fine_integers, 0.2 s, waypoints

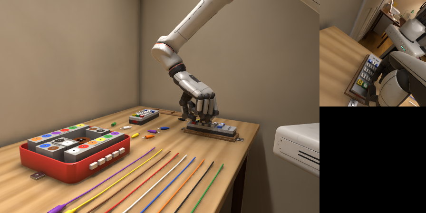R 494 227 40, 1 0 -100, -75 -66 -1, 2, tips 24 49 153, 26 84 154, 9 62 105, -14 57 94, -31 56 84. Base. Camera -249 635 281, 92 -32 -21, -32 -95 3
49408,22693,3977,-28590,12965,-205,236,2406,4915,15331,2571,8377,15438,904,6185,10504,-1438,5667,9371,-3075,5553,8426,0,0,0

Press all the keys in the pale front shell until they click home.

49374,22680,3488,-28619,12904,-80,445,2417,4470,15493,2448,8825,15699,898,6111,10436,-1446,5669,9356,-3006,5558,8413,-22,7,1
